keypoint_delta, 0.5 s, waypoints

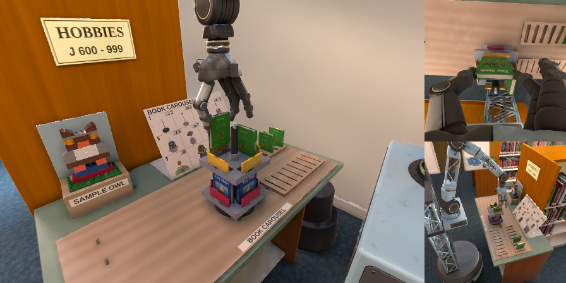R 15 204 583, 0 100 -1, 76 1 65, 69, tips 0 -49 176, 30 97 176, 0 44 178, -30 96 176. Camera 499, -2 43 90, 100 5 0

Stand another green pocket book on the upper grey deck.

R500512500511500510488500490t500521496i500500500m500469492r500500500
